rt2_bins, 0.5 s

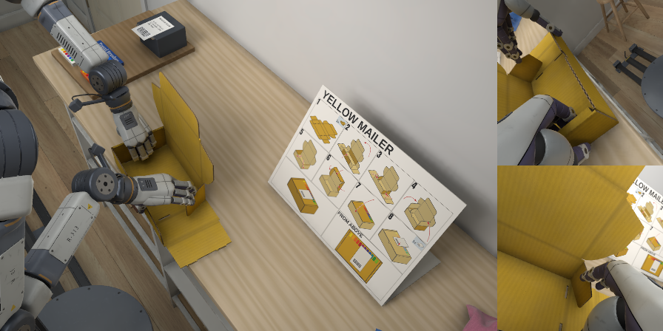R 338 -111 927, 19 9 -98, 95 -27 16, 96, tips 16 -13 123, 21 104 125, 5 114 123, -12 107 122, -28 105 102. L 370 111 879, 10 13 -99, 9 99 14, 4, tips 16 -42 123, 22 -60 124, 4 -61 123, -12 -61 120, -26 -60 109. Base. Camera 72 -798 1907, 38 51 -77, 80 -60 0

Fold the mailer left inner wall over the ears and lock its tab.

0 128 128 128 128 128 128 10 128 128 128 128 128 128 128 128 128 128 128 128 128 128 128 128 127 127 150 127 128 255 130 124 124 128 127 128 128 125 131 128 127 129 128 129 129 128 128 128
